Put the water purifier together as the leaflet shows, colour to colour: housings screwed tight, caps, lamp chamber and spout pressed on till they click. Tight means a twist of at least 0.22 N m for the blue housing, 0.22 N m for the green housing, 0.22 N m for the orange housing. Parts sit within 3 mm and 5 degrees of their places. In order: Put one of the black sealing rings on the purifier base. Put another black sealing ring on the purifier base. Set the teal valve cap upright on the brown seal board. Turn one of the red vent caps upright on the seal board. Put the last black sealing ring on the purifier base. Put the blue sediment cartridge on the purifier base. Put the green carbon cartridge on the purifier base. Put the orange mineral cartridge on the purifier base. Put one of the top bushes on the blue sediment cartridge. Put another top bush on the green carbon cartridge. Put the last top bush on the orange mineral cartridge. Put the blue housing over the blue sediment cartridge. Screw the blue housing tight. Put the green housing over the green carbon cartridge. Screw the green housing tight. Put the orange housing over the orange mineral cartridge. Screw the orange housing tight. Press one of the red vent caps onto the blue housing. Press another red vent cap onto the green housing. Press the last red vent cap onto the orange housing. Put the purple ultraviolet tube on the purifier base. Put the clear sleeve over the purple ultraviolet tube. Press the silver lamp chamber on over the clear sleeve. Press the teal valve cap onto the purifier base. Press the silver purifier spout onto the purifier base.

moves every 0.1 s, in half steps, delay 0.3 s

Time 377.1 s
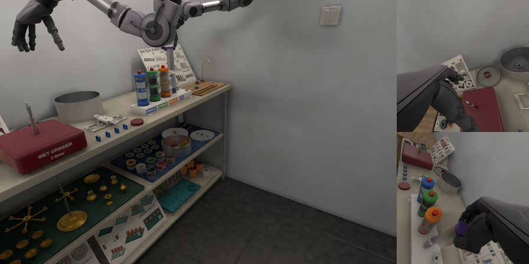C525 R459536601500600501401500487031t515524624i523570625m505571625r488542556l472540552e562476620 L375518455500600500599500483096t515512623i526395624m505394625r484394622l460398603e469508450

hold
hold
hold
R500504500
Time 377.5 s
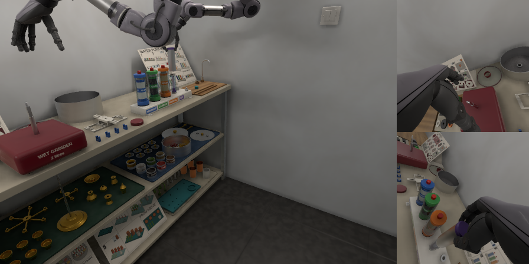C525 R461537596500600501400500495031t515524624i523570625m505571625r488542556l472540552e566488606 L375518455500600500599500483096t515512623i526395624m505394625r484394622l460398603e469508450

R500508500
R500512500
R500512500
R498512500
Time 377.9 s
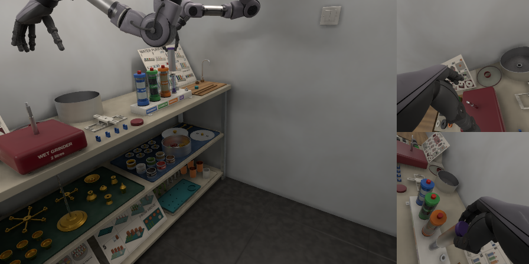C525 R461537596500600501400500494031t515524624i523570625m505571625r488542556l472540552e566488606 L375518455500600500599500483096t515512623i526395624m505394625r484394622l460398603e469508450

R498510500
R500510500
R502508500
R500506500
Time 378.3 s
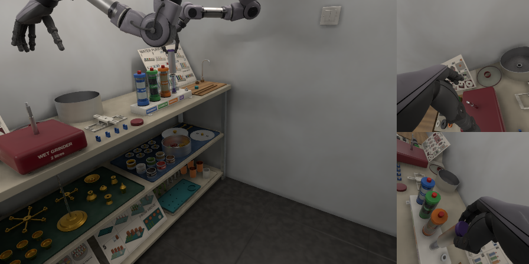C525 R461540596500600501400500494031t515524624i523570625m505571625r488542556l472540552e566490603 L375518455500600500599500483096t515512623i526395624m505394625r484394622l460398603e469508450

hold
R500502500
R500504500
R500504500
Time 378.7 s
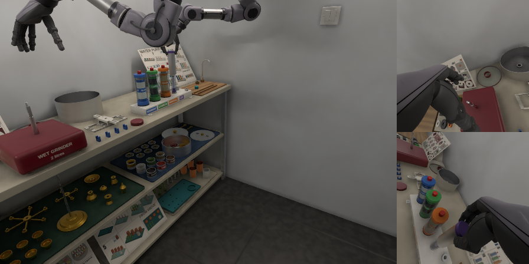C525 R460541596500600501400500494031t515524624i523570625m505571625r488542556l472540552e566492600 L375518455500600500599500483096t515512623i526395624m505394625r484394622l460398603e469508450

R500504500
R500506500
R500508500
R500506500
